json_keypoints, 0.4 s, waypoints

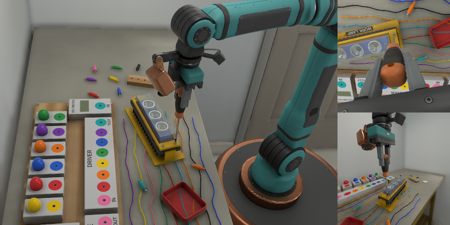R 542 192 230, 0 0 -100, -28 96 0, 30. Camera 772 1084 971, -17 -74 -65, -99 13 10
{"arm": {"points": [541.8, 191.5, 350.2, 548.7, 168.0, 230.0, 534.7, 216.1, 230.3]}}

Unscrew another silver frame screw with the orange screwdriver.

{"arm": {"points": [540.6, 190.7, 350.5, 526.7, 175.4, 230.5, 554.6, 205.4, 230.4]}}
